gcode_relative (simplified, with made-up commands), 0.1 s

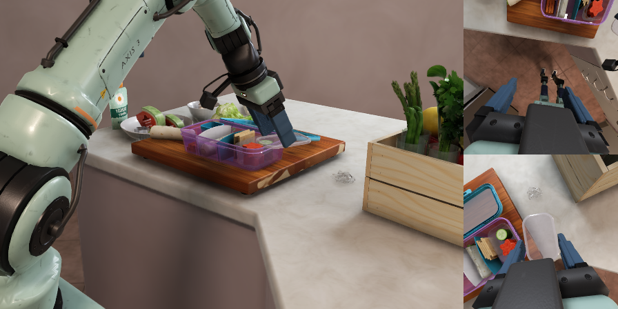R 566 -38 132, 44 -15 -89, -33 -94 0, 67. L 382 196 290, 0 0 -100, 0 -100 0, 94. Camera -221 -660 443, 69 65 -33, 69 -73 0

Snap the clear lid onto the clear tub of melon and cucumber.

T1 G91 G1 X5.4 Y14.2 Z1.1 A-0.1 B-0.2 C3.5 S64.3
